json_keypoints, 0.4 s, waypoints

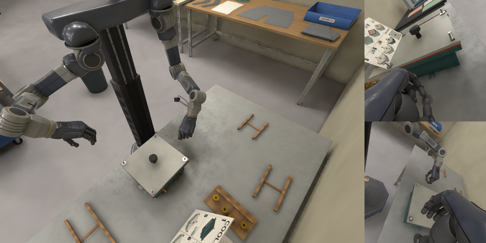R 267 -436 322, 0 -1 -100, 26 97 -1, 40, tips 15 19 124, 21 74 126, 4 74 125, -13 75 122, -28 76 109. L 415 -37 64, -8 -11 -99, -34 94 -7, 8, tips 18 -30 107, 18 -61 109, 7 -45 64, -10 -42 57, -22 -41 52. Base. Camera 861 -462 916, -47 45 -76, 73 68 -5
{"right": {"points": [266.8, -435.0, 441.6, 258.8, -464.5, 321.8, 274.5, -406.9, 321.4], "thumb": [15.0, 19.2, 124.4], "index": [21.3, 74.2, 125.6], "middle": [4.3, 73.6, 125.4], "ring": [-13.0, 74.7, 122.0], "little": [-27.6, 76.1, 109.3]}, "left": {"points": [423.9, -24.2, 183.0, 409.7, -23.7, 63.0, 419.3, -50.1, 65.1], "thumb": [17.9, -29.9, 106.6], "index": [18.3, -61.5, 108.7], "middle": [6.7, -44.6, 64.3], "ring": [-10.1, -41.9, 57.3], "little": [-21.6, -41.2, 52.1]}, "base": [0.0, 0.0, 0.000]}

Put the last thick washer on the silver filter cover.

{"right": {"thumb": [15.2, 19.0, 124.4], "index": [21.3, 73.7, 125.6], "middle": [4.3, 73.5, 125.3], "little": [-28.0, 76.6, 109.3]}, "left": {"points": [411.1, -32.8, 205.4, 398.1, -36.0, 85.7, 404.9, -54.8, 87.2], "thumb": [17.4, -32.5, 105.3], "index": [19.2, -55.5, 106.0], "middle": [6.7, -44.7, 64.3], "ring": [-10.5, -41.3, 57.8], "little": [-21.2, -41.2, 52.1]}, "base": [-0.2, 0.0, 0.000]}
